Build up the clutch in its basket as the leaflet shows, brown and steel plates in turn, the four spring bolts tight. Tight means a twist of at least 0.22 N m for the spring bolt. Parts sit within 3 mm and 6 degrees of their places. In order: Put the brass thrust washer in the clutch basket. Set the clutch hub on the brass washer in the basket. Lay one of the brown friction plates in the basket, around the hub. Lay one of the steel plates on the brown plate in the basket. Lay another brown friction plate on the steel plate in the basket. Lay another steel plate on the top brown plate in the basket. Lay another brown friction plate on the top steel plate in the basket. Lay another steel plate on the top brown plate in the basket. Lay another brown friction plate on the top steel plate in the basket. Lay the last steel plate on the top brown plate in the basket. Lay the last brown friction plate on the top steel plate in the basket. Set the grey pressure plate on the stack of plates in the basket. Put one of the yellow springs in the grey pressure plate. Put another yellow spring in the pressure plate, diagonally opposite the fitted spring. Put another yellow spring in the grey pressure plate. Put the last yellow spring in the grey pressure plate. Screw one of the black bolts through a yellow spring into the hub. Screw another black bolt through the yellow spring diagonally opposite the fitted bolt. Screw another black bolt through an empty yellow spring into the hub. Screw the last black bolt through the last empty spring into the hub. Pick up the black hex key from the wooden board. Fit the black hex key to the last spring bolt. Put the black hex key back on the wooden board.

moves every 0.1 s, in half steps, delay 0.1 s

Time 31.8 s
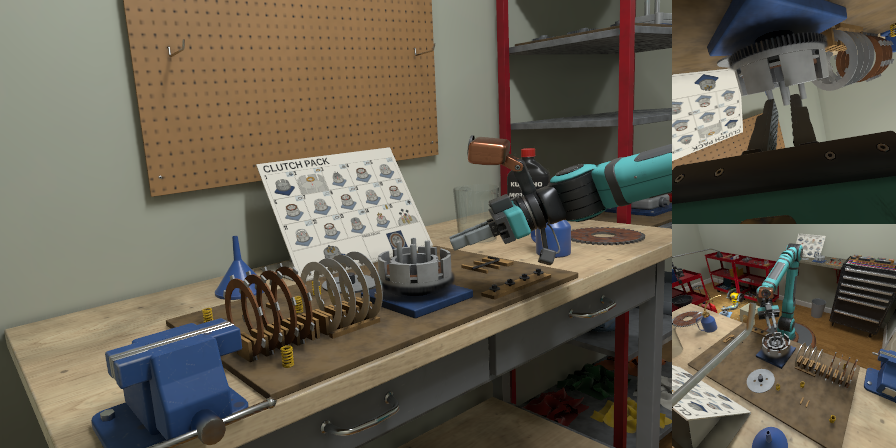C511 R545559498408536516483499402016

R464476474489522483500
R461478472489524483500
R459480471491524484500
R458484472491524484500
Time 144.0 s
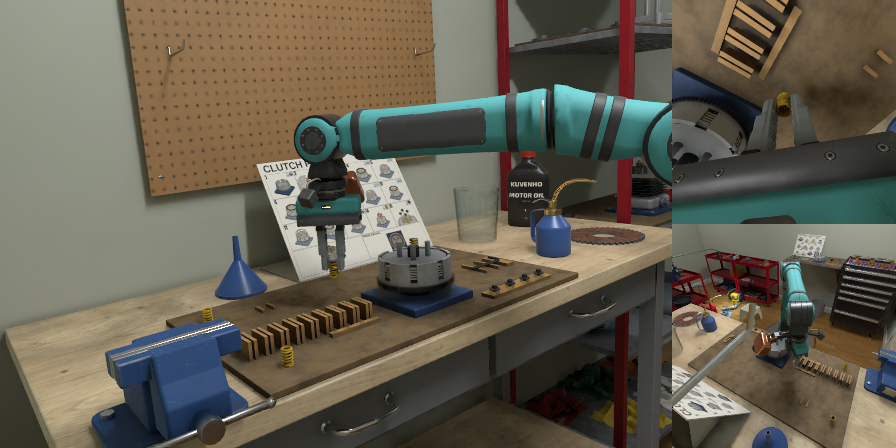C511 R495564496499600500401499516017

R623428500
R625438499
R621452499
R601476500
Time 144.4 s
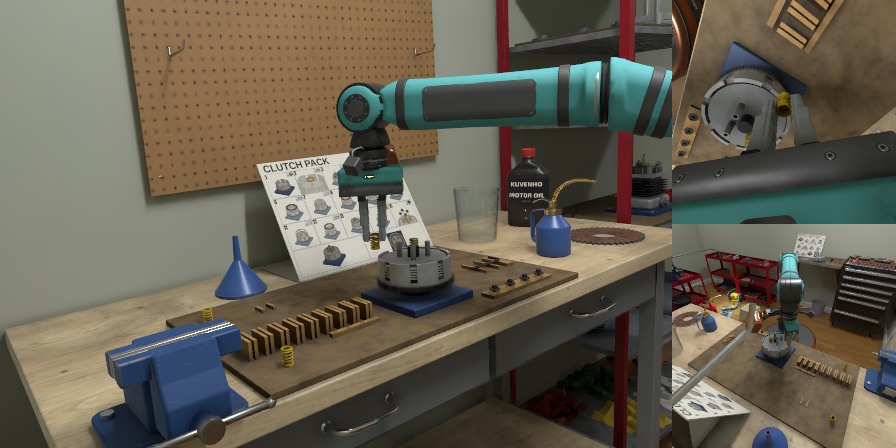C511 R512554495500600501401500516017

R574496501
R543506500
hold
hold
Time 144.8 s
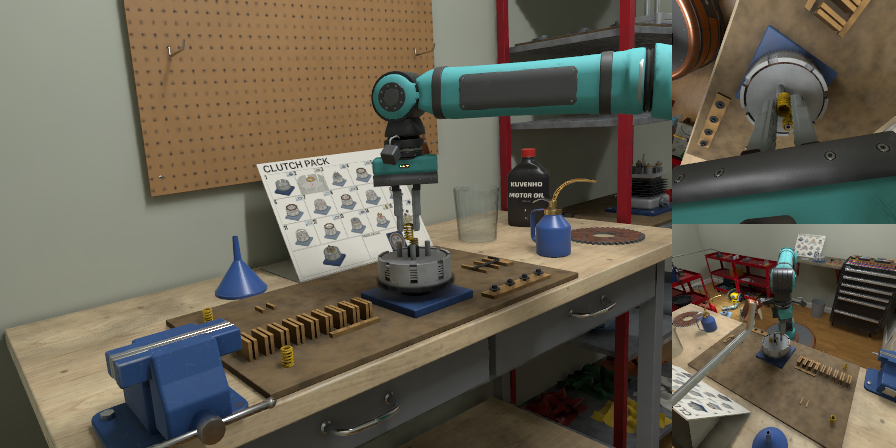C511 R526552495500600501401500516017

hold
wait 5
R503498499
R503504499
R503508499
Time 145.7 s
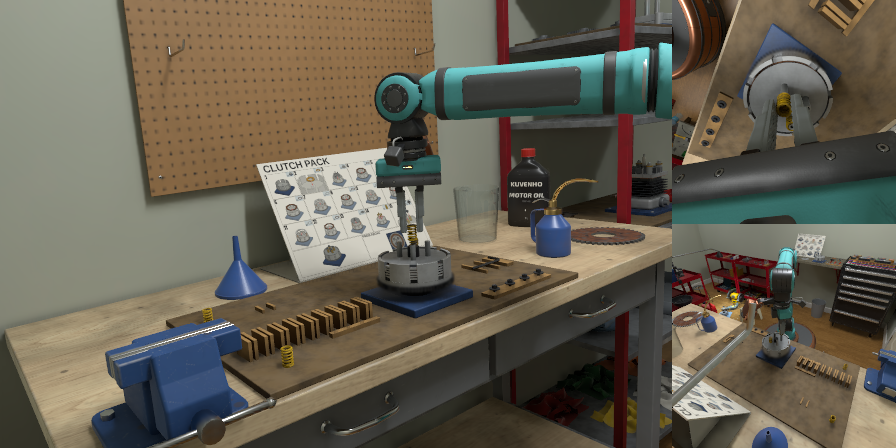C511 R527553495500600501401500516017

R503510499
R502510501
R502510501
R503510499499500502500
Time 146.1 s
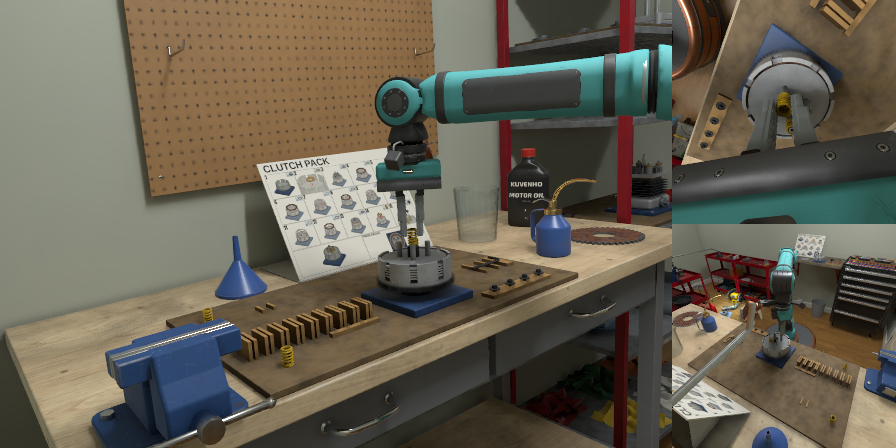C511 R527555495500600501401500516017

R503512499
R503510499
R503510499
R503510499
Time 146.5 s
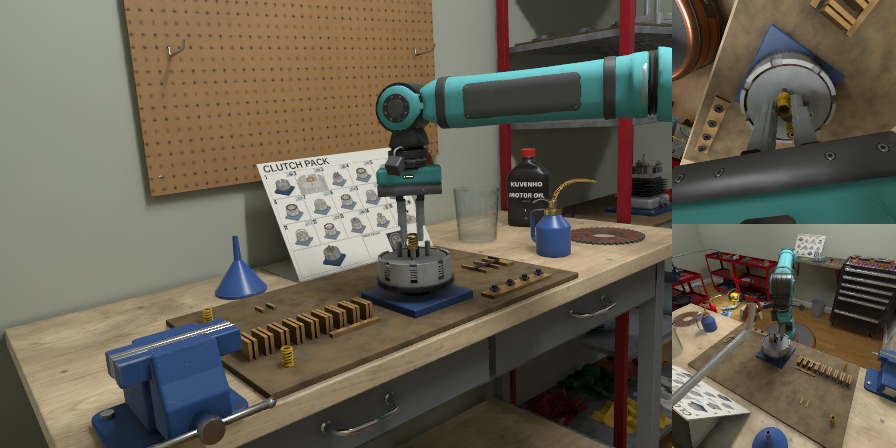C511 R527557495500600500401500516017

R503512499
R503512499
R503512499
R503510499
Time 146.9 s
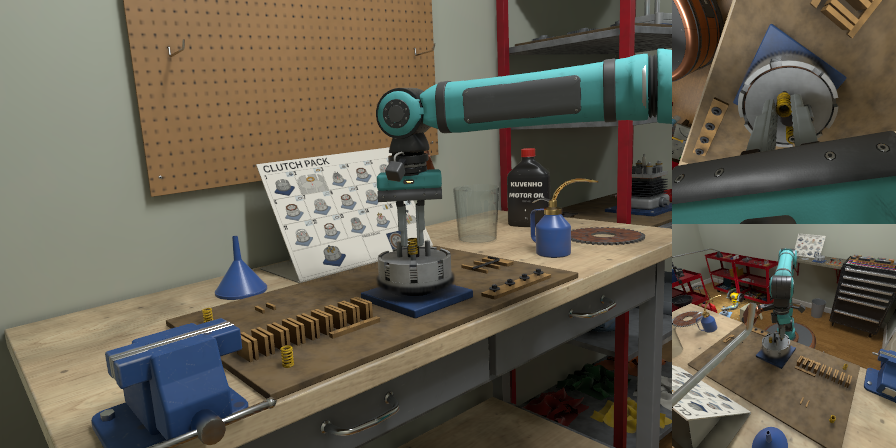C511 R527560495500600500401500516017

R503510499
R503508499500500500510
R503504499500500500509
hold
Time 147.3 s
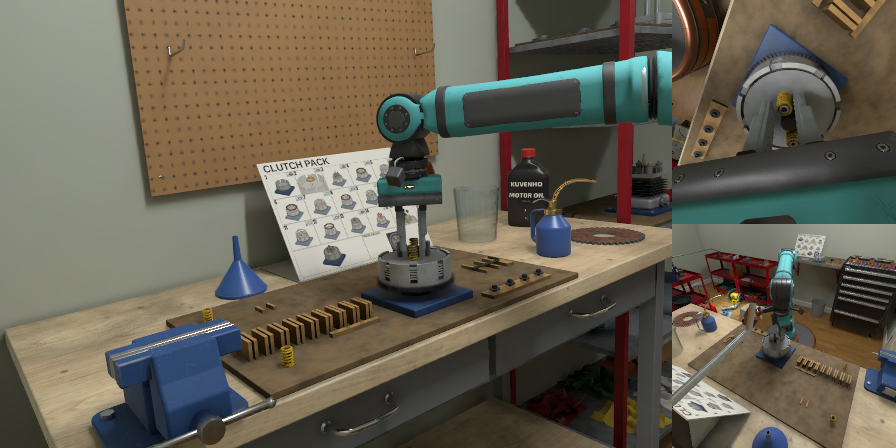C511 R527561495500600500401500516026

hold
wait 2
R503476499
R498458496502498501504
R479448474502490501500
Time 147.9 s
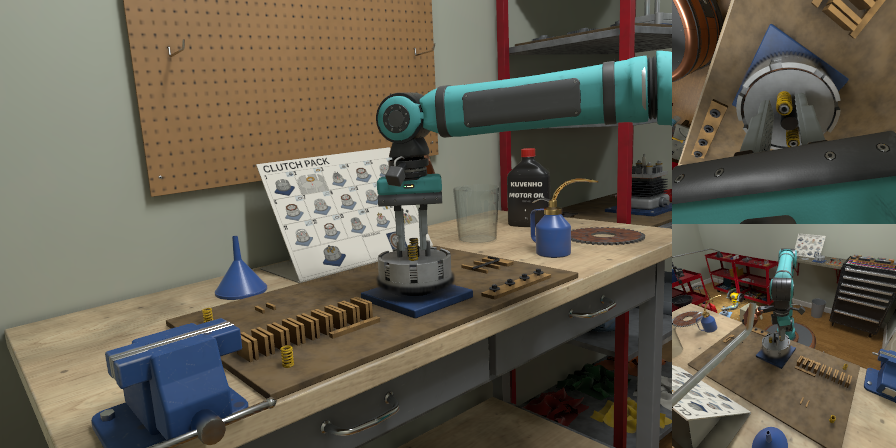C511 R527560495500600500401500516026

R455456448500480500500
R432478426500472500500
R417500411500466500500
R412520405500462500500
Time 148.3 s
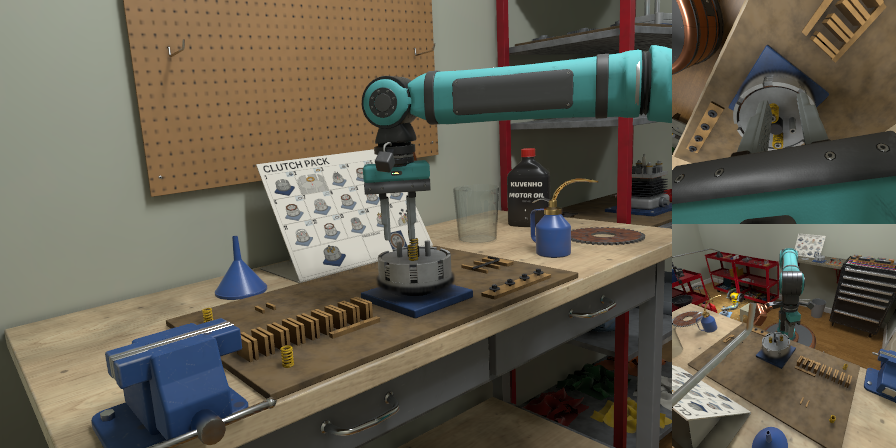C511 R519554487500600501400500505030

R411532403500462500500
R413538404497462501500
R413540404497462501500
R413540404499462502500
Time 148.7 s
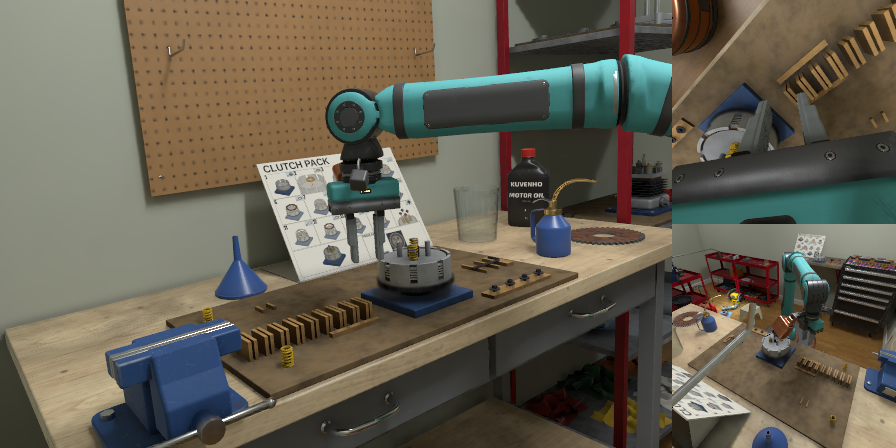C511 R501560470500600501402500480030

R413540404499462502500
R413540404499462502500
R414540405499462502500
R413540406499464502500
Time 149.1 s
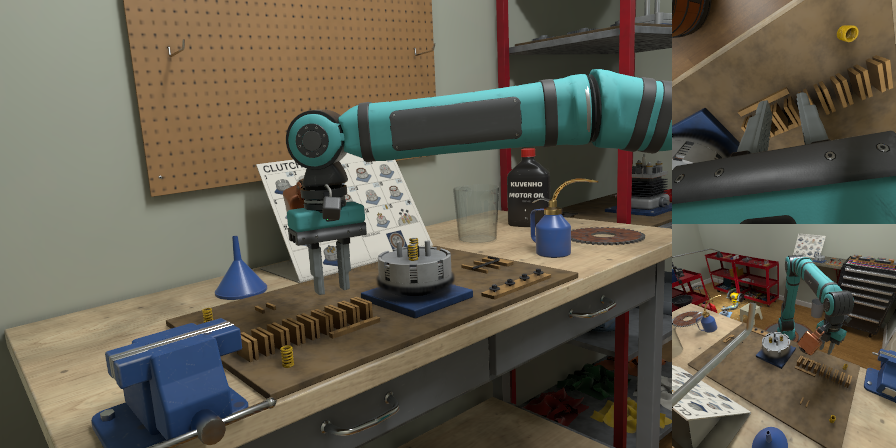C511 R486567454500600501409500459030

R418536410499466502500
R432530426499472502500
R450522445499478502500
R473512468
